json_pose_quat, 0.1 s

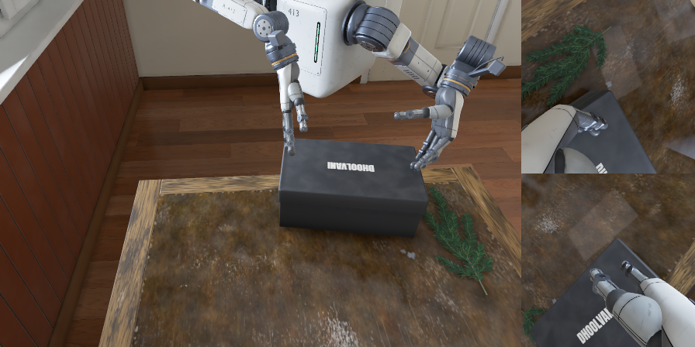R 295 212 239, -39 81 -43, 60 -14 -79, 47, tips 68 88 87, 35 146 93, 6 154 101, -27 150 90, -50 124 82. L 222 382 216, 79 -51 -35, 0 -57 82, 96, tips 15 12 123, 21 -106 124, 4 -106 126, -16 -121 116, -30 -109 99. Camera 960 618 732, -57 -51 -65, -66 75 0
{"right": {"position": [0.295, 0.212, 0.239], "rotation": [0.532, -0.754, -0.386, -0.014], "gripper": 0.047, "thumb": [0.068, 0.088, 0.087], "index": [0.035, 0.146, 0.093], "middle": [0.006, 0.154, 0.101], "ring": [-0.027, 0.150, 0.090], "little": [-0.050, 0.124, 0.082]}, "left": {"position": [0.222, 0.382, 0.216], "rotation": [0.419, 0.795, 0.204, 0.388], "gripper": 0.096, "thumb": [0.015, 0.012, 0.123], "index": [0.021, -0.106, 0.124], "middle": [0.004, -0.106, 0.126], "ring": [-0.016, -0.121, 0.116], "little": [-0.030, -0.109, 0.099]}}

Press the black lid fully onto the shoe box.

{"right": {"position": [0.300, 0.186, 0.275], "rotation": [0.533, -0.753, -0.386, -0.014], "gripper": 0.048, "thumb": [0.069, 0.088, 0.087], "middle": [0.005, 0.157, 0.098], "ring": [-0.024, 0.148, 0.093]}, "left": {"position": [0.204, 0.393, 0.251], "rotation": [0.420, 0.795, 0.205, 0.388], "middle": [0.004, -0.105, 0.125], "ring": [-0.013, -0.108, 0.121], "little": [-0.029, -0.107, 0.101]}}
